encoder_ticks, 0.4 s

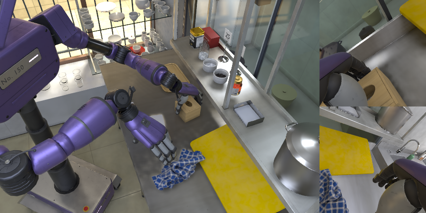R joints 93 13 -92 92 -124 82 -98, 813 38 368, 0 0 -100, 100 0 0, 168, tips 26 -18 216, 37 182 218, 7 183 219, -22 184 213, -49 181 180. L joints 29 43 -30 91 14 -86 74, 797 632 68, 0 0 -100, -61 -79 0, 151, tips 26 7 218, 37 -170 219, 7 -171 219, -22 -171 213, -49 -172 185. Torso joints 669. Camera 1171 -641 1476, -29 62 -73, 91 42 -1
3111,2199,1004,3096,634,2984,930,168,26,-18,216,37,182,218,7,183,219,-22,184,213,-49,181,180,2377,2535,1705,3085,2204,1066,2887,151,26,7,218,37,-170,219,7,-171,219,-22,-171,213,-49,-172,185,669

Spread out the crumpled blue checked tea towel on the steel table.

3110,2199,1003,3096,633,2983,930,168,26,-18,216,37,182,218,7,183,219,-22,184,213,-49,181,180,2404,2552,1715,3135,2229,1002,2876,168,26,18,216,37,-182,219,7,-183,219,-22,-184,213,-49,-181,180,671
